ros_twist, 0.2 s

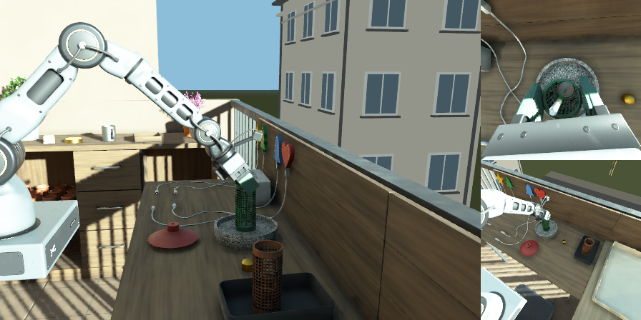R 643 103 158, 60 11 -79, 18 -98 0, 56. Camera 474 -942 456, 14 97 -22, 99 -14 1

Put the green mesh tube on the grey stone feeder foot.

twist: {linear: {x: 0.000, y: 0.003, z: 0.001}, angular: {x: 0.01, y: -0.01, z: 0.00}}
gripper: {position: 0.078}
